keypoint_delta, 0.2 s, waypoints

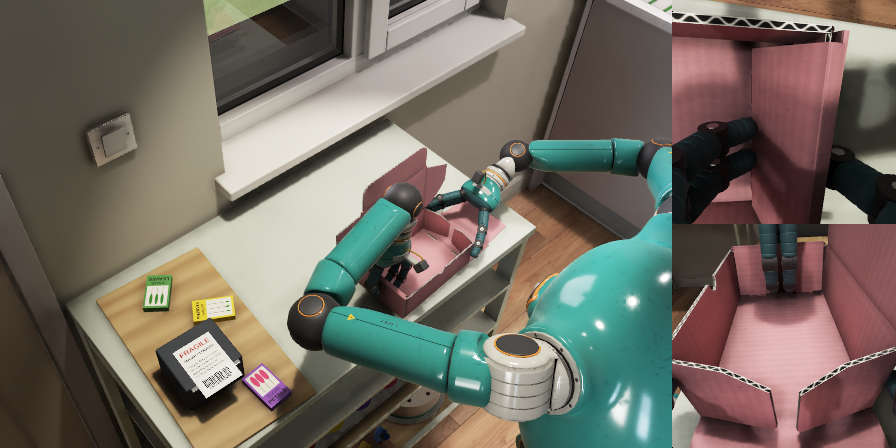R 271 1195 1041, -67 37 -65, -69 0 72, 126, tips 0 -78 144, 12 79 145, -12 76 146. L 126 1208 899, -8 99 -10, -71 -13 -70, 29, tips 0 21 146, 12 -25 147, -12 -26 147. Base. Camera 1242, 2 75 66, 100 -2 0

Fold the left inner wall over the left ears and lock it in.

R500500500497501504503501497t500503501i500497501m500498501 L500500500519504519482497482t500482492i500517494m500517495
